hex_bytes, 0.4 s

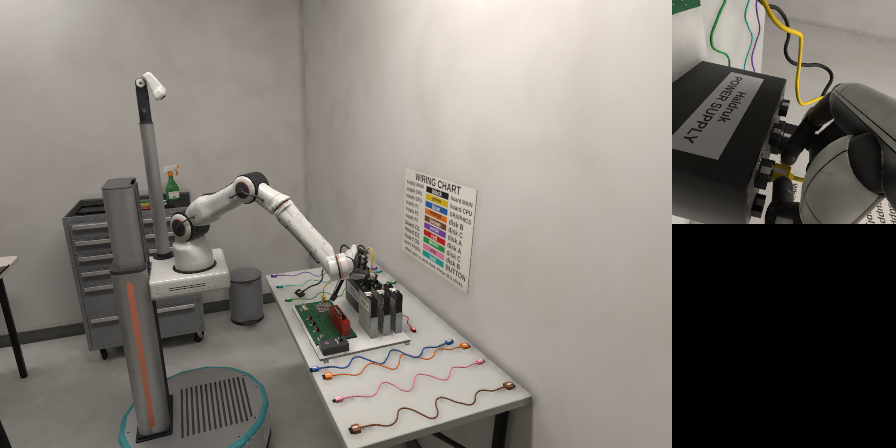R 137 663 1507, 79 45 42, -43 -9 90, 6, tips 23 48 154, 25 85 157, 9 64 89, -15 61 79, -31 59 72. Base. Camera 814, 0 29 96, 100 1 0

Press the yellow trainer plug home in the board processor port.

7C281D737800800800E7580A7CF7FF7F28507FF8007F38688057FA8457F77F481A800800800
